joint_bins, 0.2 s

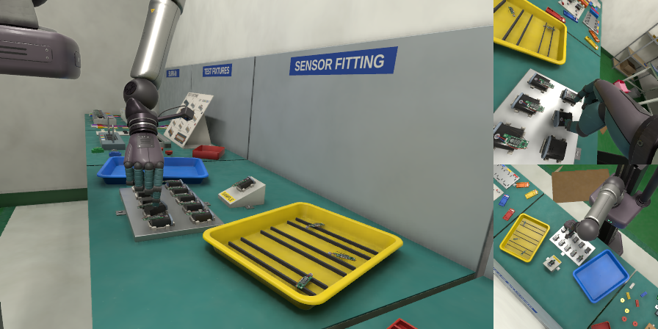R joints -15 72 -17 129 59 -22 51, 289 -133 861, 4 1 -100, -13 -99 -2, 27, tips 15 18 124, 15 76 125, 6 43 74, -10 40 67, -21 39 60. Torso joints 864. Base. Camera 161 -777 1096, 46 86 -23, 89 -46 7

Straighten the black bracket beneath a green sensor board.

135 135 136 139 89 88 143 71 128 128 128 128 128 128 128 128 128 128 128 128 128 128 128 128 128 128 128
